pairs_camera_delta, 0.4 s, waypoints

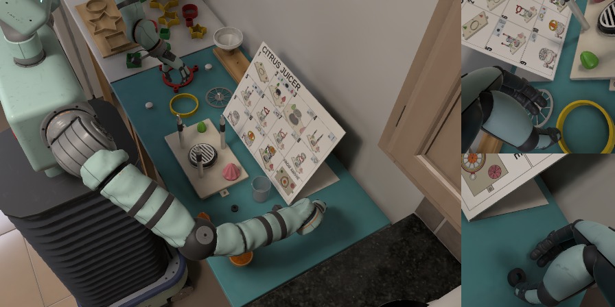R 234 192 1299, 0 59 81, 66 -61 44, 32, tips 13 17 104, 17 61 105, 4 61 105. L -181 -243 1503, 0 59 80, -98 -16 12, 28, tips 13 -19 104, 18 -59 105, 3 -59 105. Base. Camera 1999, -1 -59 -81

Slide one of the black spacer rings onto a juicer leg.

R: position x=+0 y=+14 z=+18 rotation rx=-0.1 ry=+0.1 rz=+0.0 grip=-1 thumb thumb_x=+0 thumb_y=+0 thumb_z=+0 index index_x=+0 index_y=-1 index_z=+0 middle middle_x=+0 middle_y=+0 middle_z=+0 | L: position x=+0 y=+0 z=+0 grip=+1 thumb thumb_x=+0 thumb_y=+0 thumb_z=+0 index index_x=+1 index_y=+0 index_z=+0 middle middle_x=+0 middle_y=+0 middle_z=+0 | base forward=+0 left=+0 turn_left=+0.0
